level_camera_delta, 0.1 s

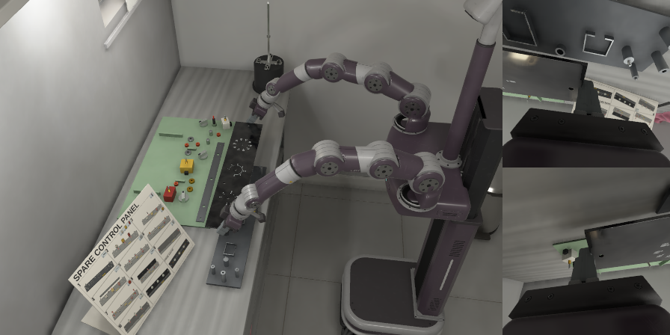R -50 1381 1726, -50 86 10, -17 1 -98, 0. L -148 1380 1123, -51 85 7, -15 -1 -99, 0. Base. Camera 2309, -2 69 72, 100 3 0

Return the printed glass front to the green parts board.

R499497493498499501500 L501498506501501500500 B501497500
